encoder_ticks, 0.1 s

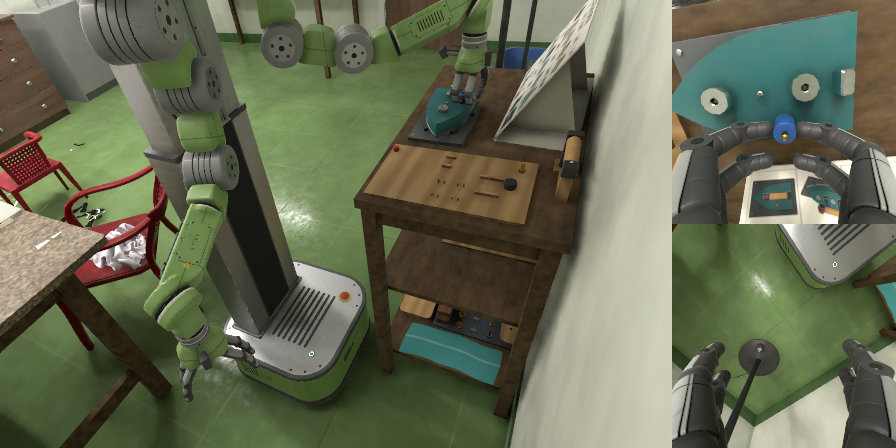R joints 68 -32 34 82 149 100 28, 175 -429 689, 0 0 -100, 60 80 0, 126, tips 18 -74 147, 18 74 147, -18 74 147, -18 -74 147. L joints 30 -6 69 46 126 141 -3, 473 419 925, 0 0 -100, 17 99 0, 21, tips 19 19 131, 18 -19 131, -18 -18 131, -18 18 130. Torso joints 736. Base. Camera 692 -651 1483, -42 61 -67, 88 45 -14
2819,1683,2432,2976,3745,3188,2372,126,18,-74,147,18,74,147,-18,74,147,-18,-74,147,2384,1984,2830,2572,3479,3647,2009,21,19,19,131,18,-19,131,-18,-18,131,-18,18,130,736,0,0,2048

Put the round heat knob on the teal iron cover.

2820,1683,2431,2976,3745,3187,2372,126,18,-74,147,18,74,147,-18,74,147,-18,-74,147,2384,1983,2840,2568,3473,3655,2003,23,19,21,131,18,-21,131,-18,-21,131,-18,21,130,736,0,0,2048
